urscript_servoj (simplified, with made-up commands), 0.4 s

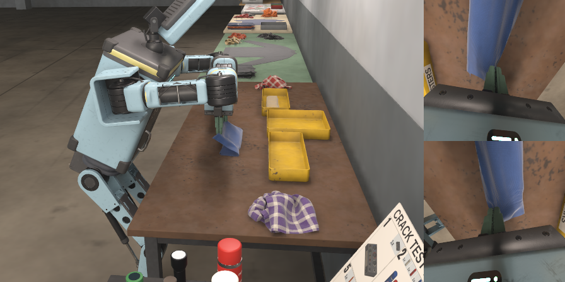R joints 123 10 -97 115 -86 81 14, 350 21 84, 0 1 -100, 100 -1 0, 2. L joints 107 49 -82 135 86 -95 -5, 356 179 83, 1 -1 -100, -100 1 -1, 2. Torso joints 415. Base. Camera 537 -1640 701, -12 92 -37, 99 12 -1
right: servoj([2.1446, 0.1804, -1.7011, 2.0009, -1.5058, 1.4162, 0.2436])
right: rq_move(251)
left: servoj([1.8629, 0.8536, -1.4242, 2.3543, 1.5091, -1.6535, -0.0905])
left: rq_move(250)
set_torso([0.415])
set_base([0.000, 0.000, 0.0000])

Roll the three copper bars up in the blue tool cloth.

right: servoj([2.0815, 0.1591, -1.7678, 2.0425, -1.6030, 1.3705, 0.3167])
right: rq_move(255)
left: servoj([1.7792, 0.8661, -1.4889, 2.4014, 1.3840, -1.6073, -0.0561])
left: rq_move(255)
